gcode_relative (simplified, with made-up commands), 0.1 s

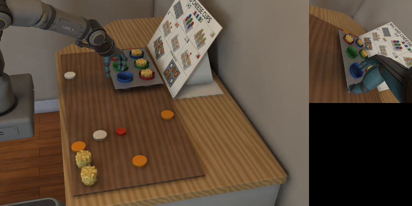R 463 62 88, 0 0 -100, 76 65 0, 53, tips 13 7 105, 18 72 105, 3 73 106. Base. Camera 286 -1123 788, 22 79 -57, 97 -25 3

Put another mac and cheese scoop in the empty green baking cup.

G91 G1 X-6.6 Y-22.2 Z0.1 A-0.2 B-0.2 C-3.9 S53.6
